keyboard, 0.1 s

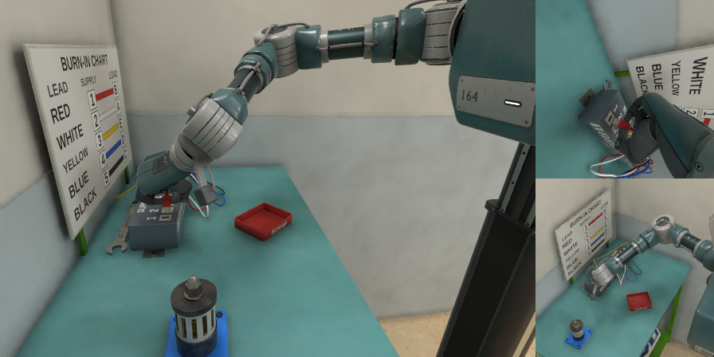R -192 289 547, -6 81 58, -98 6 -18, 4, tips 19 33 107, 18 59 108, 6 45 63, -10 43 56, -22 42 51. Base. Camera 1194, 2 39 92, 100 -4 0

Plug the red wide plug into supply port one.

> a1 f2 s1 x4
